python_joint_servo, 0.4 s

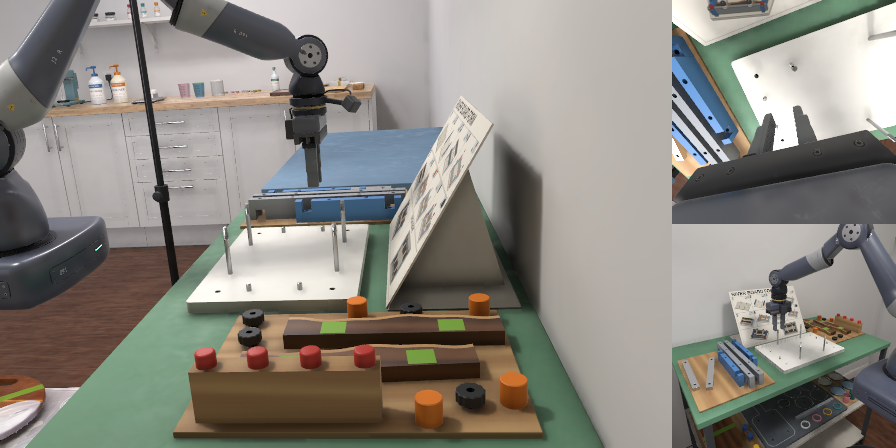R joints -22 48 67 0 66 22, 565 202 139, 0 0 -100, 0 -100 0, 29. Torso joints 509. Base. Camera 736 -913 379, -12 95 -28, 99 10 -7
arm.servo_j([-0.380, 0.837, 1.162, -0.003, 1.143, 0.382])
arm.gripper.move(0.029)
torso.move(0.509)
base.move(0.000, 0.000, 0.000)

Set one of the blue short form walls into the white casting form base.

arm.servo_j([-0.508, 1.038, 0.828, 0.000, 1.272, 0.508])
